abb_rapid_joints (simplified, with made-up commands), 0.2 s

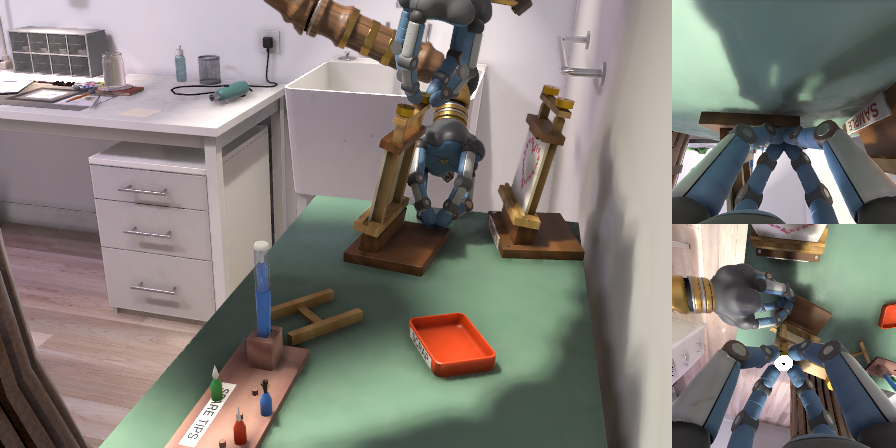R joints -14 68 -83 59 78 -84 -161, 594 296 1067, -17 6 -98, -60 -80 6, 23, tips 0 -22 179, 23 0 179, 0 21 180, -22 0 179. L joints 56 42 -80 49 94 -82 -160, 625 311 855, -11 -74 -67, 77 36 -52, 3, tips 0 11 175, 10 -1 176, -1 -12 177, -11 0 177. Torso joints 586. Camera 555 -733 1283, -8 92 -39, 100 9 1
T_ROB_R: MoveAbsJ [-13.7,68.4,-83.3,59.2,78.0,-84.2,-160.8], v10, fine, tool0;
T_ROB_R: g_MoveTo 22.8;
T_ROB_R: Set_thumb [0.0,-21.5,179.0];
T_ROB_R: Set_index [22.5,-0.2,179.0];
T_ROB_R: Set_middle [0.0,20.8,179.5];
T_ROB_R: Set_ring [-21.6,-0.3,179.4];
T_ROB_L: MoveAbsJ [56.1,42.3,-79.7,49.0,93.6,-81.8,-159.8], v10, fine, tool0;
T_ROB_L: g_MoveTo 3.2;
T_ROB_L: Set_thumb [0.0,10.6,174.9];
T_ROB_L: Set_index [9.7,-1.2,175.8];
T_ROB_L: Set_middle [-0.7,-12.2,176.9];
T_ROB_L: Set_ring [-11.2,-0.4,176.7];
Set_torso [585.7];

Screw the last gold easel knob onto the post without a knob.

T_ROB_R: g_MoveTo 5.7;
T_ROB_R: Set_thumb [0.0,-19.6,179.0];
T_ROB_R: Set_index [17.5,-0.2,179.0];
T_ROB_R: Set_middle [0.0,16.4,179.4];
T_ROB_R: Set_ring [-17.1,-0.3,179.3];
T_ROB_L: MoveAbsJ [55.8,42.2,-79.7,48.7,93.6,-81.8,-160.0], v10, fine, tool0;
T_ROB_L: g_MoveTo 0.0;
T_ROB_L: Set_thumb [0.0,10.0,174.9];
T_ROB_L: Set_index [3.7,-0.1,172.6];
T_ROB_L: Set_middle [0.3,-3.3,172.5];
T_ROB_L: Set_ring [-3.7,-0.3,172.4];
